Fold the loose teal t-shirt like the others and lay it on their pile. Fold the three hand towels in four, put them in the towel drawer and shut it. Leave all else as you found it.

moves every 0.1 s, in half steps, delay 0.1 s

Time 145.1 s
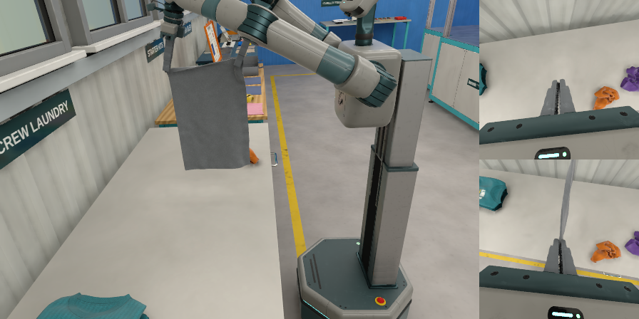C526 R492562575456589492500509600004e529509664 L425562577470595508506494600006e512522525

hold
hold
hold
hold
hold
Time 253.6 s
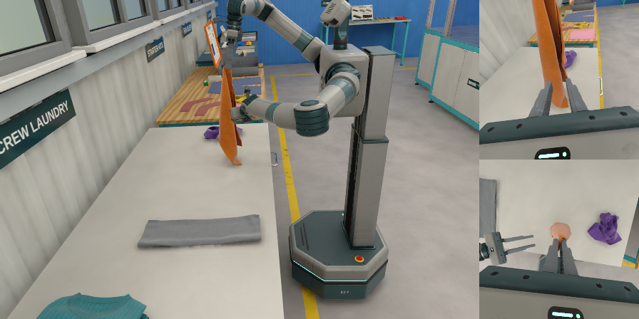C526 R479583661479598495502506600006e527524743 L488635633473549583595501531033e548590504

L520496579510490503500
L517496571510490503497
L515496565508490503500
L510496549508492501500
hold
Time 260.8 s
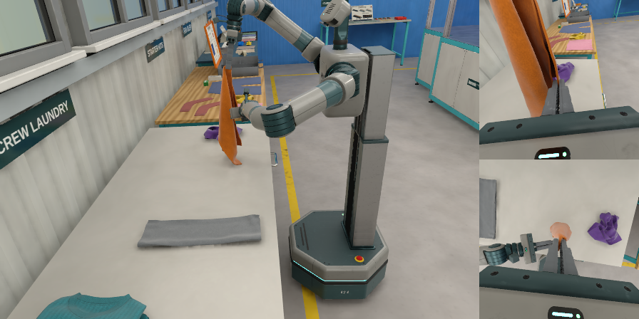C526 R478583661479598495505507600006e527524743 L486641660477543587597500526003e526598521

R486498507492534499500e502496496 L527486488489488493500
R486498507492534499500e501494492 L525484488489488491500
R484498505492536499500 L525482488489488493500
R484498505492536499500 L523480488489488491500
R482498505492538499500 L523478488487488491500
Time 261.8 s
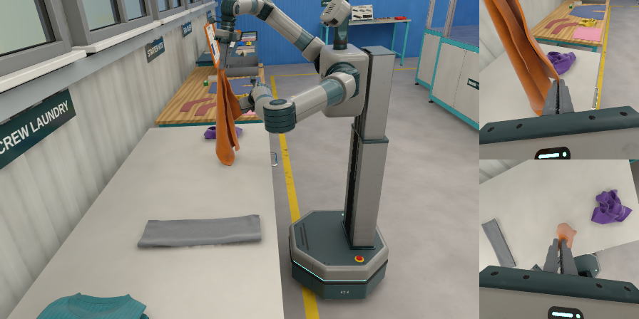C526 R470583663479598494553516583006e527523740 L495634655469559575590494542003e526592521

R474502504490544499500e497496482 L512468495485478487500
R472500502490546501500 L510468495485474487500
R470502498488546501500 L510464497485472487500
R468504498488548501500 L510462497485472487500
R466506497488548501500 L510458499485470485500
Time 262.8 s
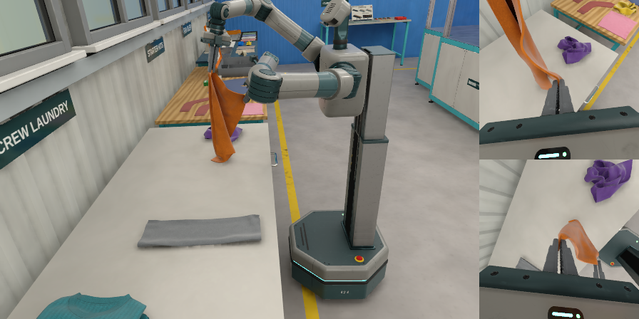C526 R456586661476597494592524530006e525523732 L498619653460578547567490573003e515567539

R465504491488548501500e489508465 L506450498485470485500
R465502491488548501500e487510463 L504452496487472485500
R467500488488546501500e487510463 L504452496487472485500
R467498488488544501500e487510463 L502452494491472487500
R469498484486542499500 L501452492495472488500
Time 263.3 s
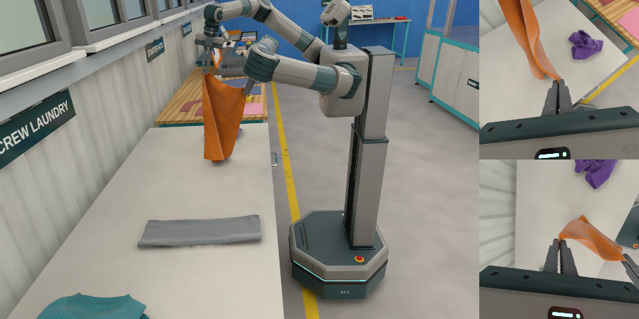C526 R448587659474597494597525497006e524524725 L498610652461587531550492586003e514552548

R471498484486542499500 L501452490499472490500
R472498480486540497500 L499452488499474490500
R472498478488540497500 L499452488499474490500
R474498478488538497500 L497452488499476492500
R474498476488538499500 L497454488499476492500
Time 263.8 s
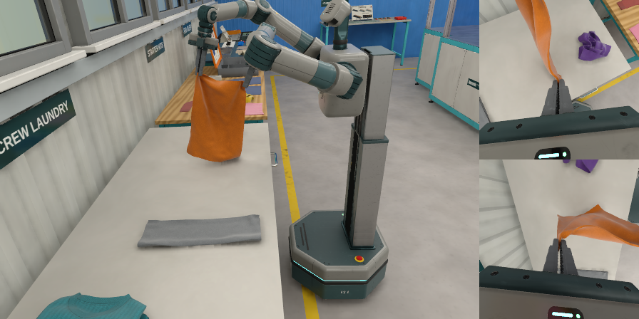C526 R442587655475596493592522467006e521527717 L497600649463590523533490594003e516545550

R476498478488536499500 L497454486499476492500
R478498476488534499500 L497454486499478492500
R478498476490534499500 L495454486499478492500
R478498476490534499500e490520447 L495454484499478492500
R478498476490532499500e496514444 L495458486499480492500
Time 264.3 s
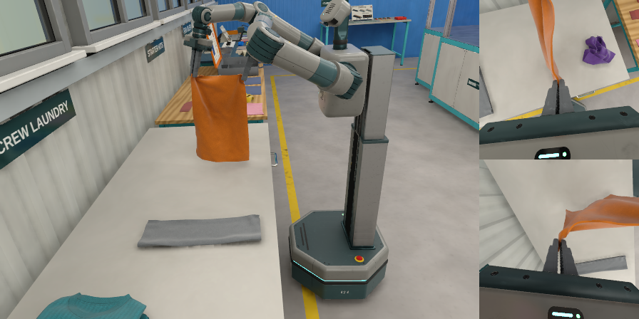C526 R437587650474596492581517444006e519530709 L496591646465592517517489598003e519539551

R487498483492522501500e497508456 L497468490500484494500
Re498506474
R500496500 L502492500500496500500
hold
hold
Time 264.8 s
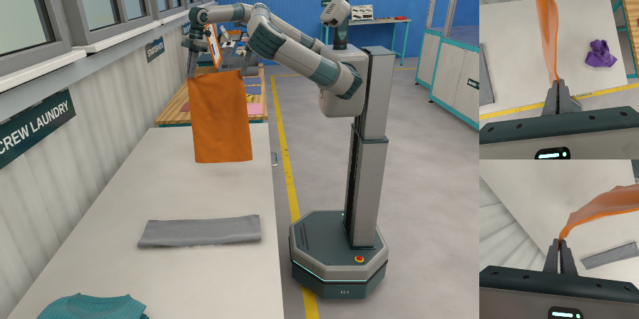C526 R434587647474596491574514434006e520530705 L495587644467593514508488599003e520537552

R504498502500500500500
R504498502
hold
hold
hold
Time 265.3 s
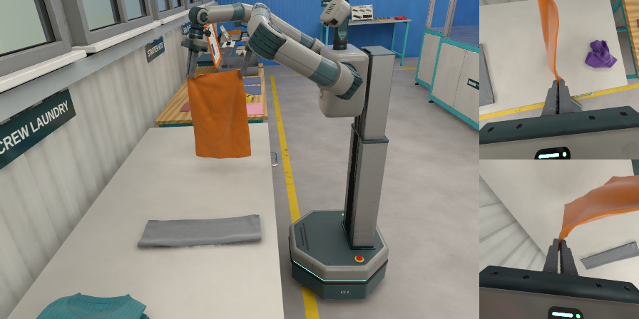C526 R434587646474596491574514434006e520530705 L495587644466593514508488599003e520537552

hold
hold
hold
hold
hold
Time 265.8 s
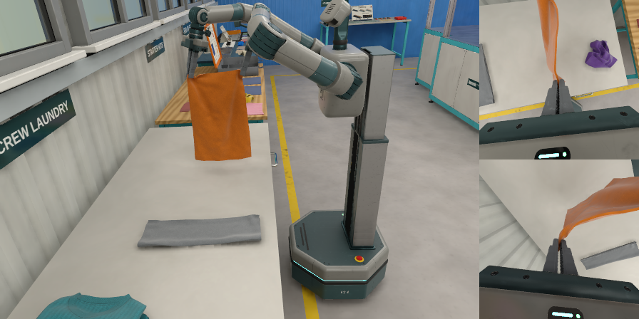C526 R434587647474596491574514434006e520530705 L495587644466593514508488599003e520538552

hold
hold
hold
hold
hold
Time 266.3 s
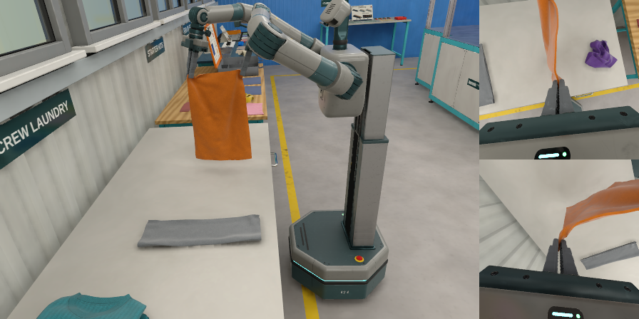C526 R434587647474596491574514434006e520530705 L495587644466593514509488599003e520538552

hold
hold
hold
hold
hold
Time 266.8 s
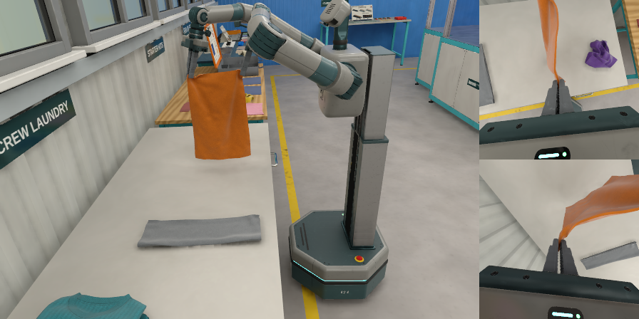C526 R434587647474596491574514434006e520530705 L495587644466593514509488599003e520538552

hold
hold
hold
hold
hold
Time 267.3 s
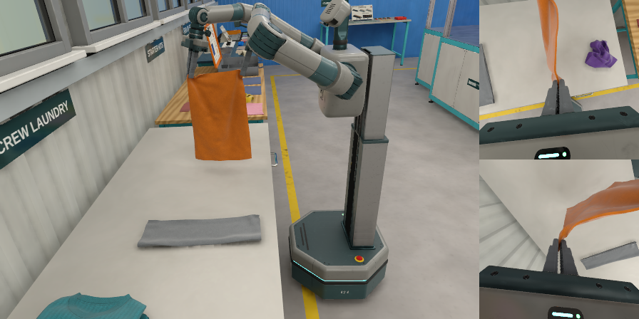C526 R434587647474596491574514434006e520530705 L495587644466593514509488599003e520538552

hold
hold
hold
hold
hold
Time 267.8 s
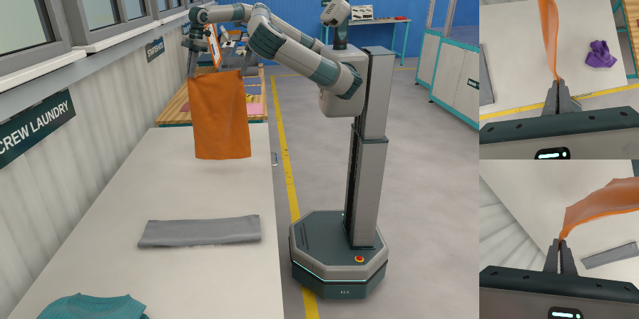C526 R434587647474596491574514434006e520530705 L495587644466593514508488599003e520538552

hold
hold
hold
R504498506 L504498506 B500501500
R505498510 L505498508 B500503500
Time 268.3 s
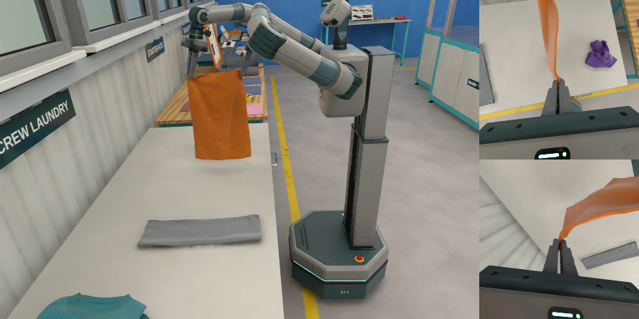C526 R434587647474596491574514434006e520530704 L495587644466593514508488599003e520537552

R505498512 L505498512 B501504500
R505498514 L505498514 B501505500
R505498518 L505498518 B501507501
R506498524e501494514 L506498524 B501509500
R508496525e501492516 L508498525 B501509500
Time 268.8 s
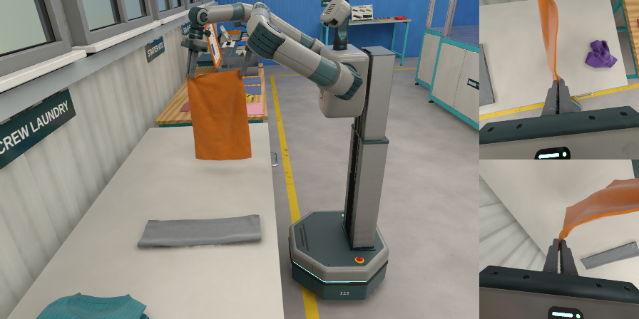C526 R434587646474596491574514434006e519529704 L495587644466593514508488599003e519537551

R508498529e501492518 L508498527 B501510500
R508498533e502496522 L508498531 B501511501
R509498537500502500500e502496526 L509498535 B502513501
R509498535e502494528 L507498536 B502514501
R509498539e502494530 L507498538 B502514500
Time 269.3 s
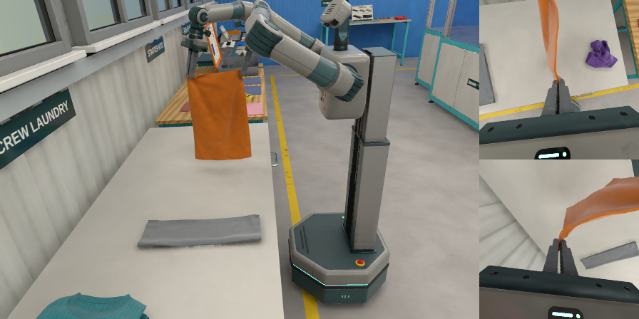C526 R434587646474596491574514434006e520526703 L495587644466593514508488599003e516535551

R509498541e503494534 L509498539 B502515500
R511498545e503496536 L511498543 B502516501
R511496545e503496536 L511496545 B502516501
R511498543e503496536 L511498545502502500500 B502516501
R510496547e505498536 L512498547 B502517500
